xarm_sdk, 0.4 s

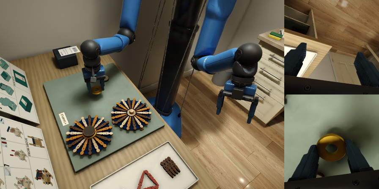R 488 -122 75, 0 0 -100, 87 -50 0, 53. L 325 461 201, 29 29 -91, -4 96 29, 94. Base. Camera 873 402 693, -59 -38 -72, -61 79 8
right.set_servo_cartesian([488.3, -122.5, 74.8, 179.8, 0.1, 60.3])
right.set_gripper_position(476)
left.set_servo_cartesian([325.2, 460.7, 200.9, 162.5, 16.6, 177.4])
left.set_gripper_position(850)
base.move(0.0, 0.0, 0.0)

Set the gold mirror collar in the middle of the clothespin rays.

right.set_servo_cartesian([477.8, -24.5, 75.6, 180.1, -0.2, 60.3])
right.set_gripper_position(387)
left.set_servo_cartesian([325.3, 460.6, 200.9, 162.5, 16.6, 177.4])
base.move(-0.1, -0.1, 0.0)
